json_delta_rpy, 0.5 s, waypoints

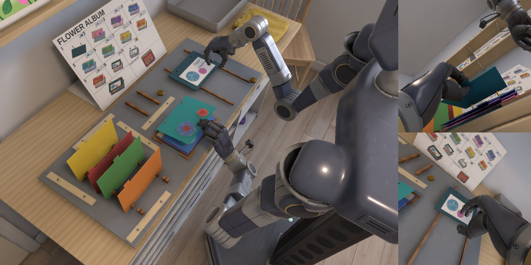R 520 -262 129, 0 0 -100, 100 -1 0, 30, tips 16 25 124, 24 69 126, 7 69 125, -10 41 66, -22 39 59. L 423 -8 89, 100 -1 1, 1 0 -100, 0, tips 16 -41 123, 24 -51 125, 7 -51 125, -10 -43 56, -22 -42 51. Base. Camera 161 547 941, 24 -51 -83, -85 -53 7

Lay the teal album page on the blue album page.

{"right": {"position": {"x": 2.1, "y": 6.5, "z": -1.1}, "rotation": {"roll": -0.2, "pitch": 0.5, "yaw": -0.1}, "grip": 0.32, "thumb": {"thumb_x": -0.1, "thumb_y": 0.1, "thumb_z": 0.0}, "ring": {"ring_x": 0.0, "ring_y": 0.0, "ring_z": -0.5}, "little": {"little_x": 1.1, "little_y": 0.4, "little_z": -1.6}}, "left": {"position": {"x": -1.2, "y": 0.8, "z": -4.8}, "thumb": {"thumb_x": 2.0, "thumb_y": -18.0, "thumb_z": -8.0}, "index": {"index_x": -3.0, "index_y": 9.0, "index_z": -4.0}, "middle": {"middle_x": -1.0, "middle_y": 9.0, "middle_z": -5.0}, "ring": {"ring_x": -0.1, "ring_y": -0.3, "ring_z": -0.1}, "little": {"little_x": 0.5, "little_y": 0.4, "little_z": 0.8}}, "base": {"forward": -0.1, "left": -0.3, "turn_left": 0.0}}
